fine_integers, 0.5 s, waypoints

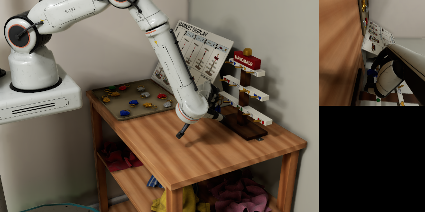R 678 -183 58, 83 8 -55, 7 97 25, 12, tips 24 42 155, 25 87 157, 9 63 92, -14 60 82, -31 58 75. Camera -146 -1335 726, 41 81 -42, 89 -45 -1
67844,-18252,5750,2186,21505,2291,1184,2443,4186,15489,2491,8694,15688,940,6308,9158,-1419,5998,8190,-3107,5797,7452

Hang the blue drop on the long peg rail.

69857,-18071,4814,2570,21471,2992,0,2523,4520,15373,2533,8298,15499,938,6303,9207,-1446,6052,8220,-3057,5801,7451
